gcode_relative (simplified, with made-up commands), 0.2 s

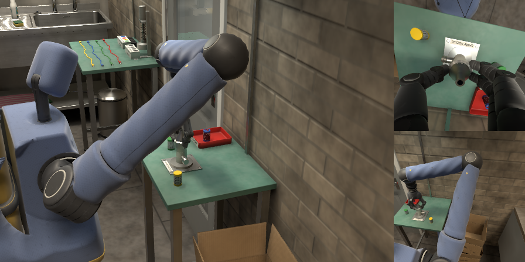R 541 66 993, 0 0 -100, -2 100 0, 41, tips 0 -33 176, 15 30 177, -15 32 177. Camera -115 -1372 1789, 40 81 -43, 90 -45 1

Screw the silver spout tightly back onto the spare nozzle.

G91 G1 X0.0 Y0.0 Z0.0 A-0.1 B-0.1 C0.5 S43.7
M100 (thumb) 0.0 -13.6 3.1
M100 (index) 0.0 10.3 2.1
M100 (middle) 0.0 10.1 2.1
